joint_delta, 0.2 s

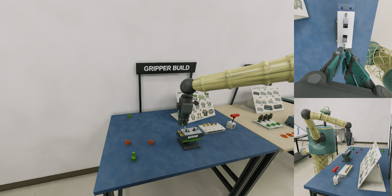R joints 151 40 34 115 -52 -69 -41, 639 -240 183, 0 0 -100, -100 8 0, 9. Torso joints 524. Base. Camera 143 -4 559, 92 -3 -39, -3 -100 0

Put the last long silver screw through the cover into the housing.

R498499499502498504501491 B500500500
